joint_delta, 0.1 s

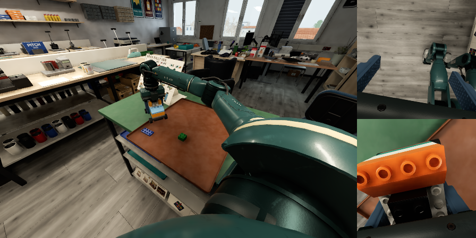R joints 83 44 -71 66 -101 100 -141, 570 -346 950, 0 -1 -100, -32 -95 1, 63. L joints 133 90 -109 137 108 -106 50, 272 331 1022, 1 0 -100, 1 -100 0, 110. Torso joints 357. Base. Head -44 37. Camera 92 -60 1298, 57 -55 -60, -69 -72 0

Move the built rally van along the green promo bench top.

R500500500500500500500490 L500499500500500500500500 B508503496 E500500
